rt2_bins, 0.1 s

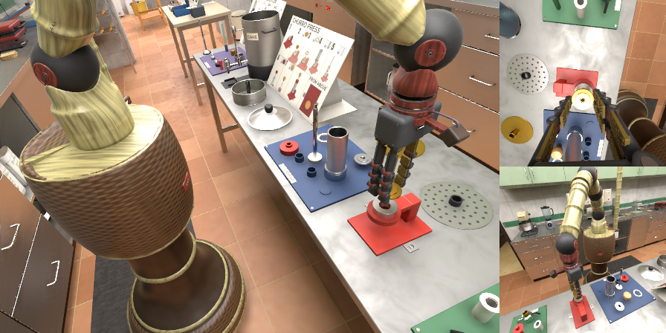R 717 -172 144, 0 0 -100, -85 -53 0, 46. Base. Camera 518 -597 584, -14 75 -65, 99 6 -14

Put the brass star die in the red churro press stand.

0 128 128 124 128 128 128 188 128 128 128
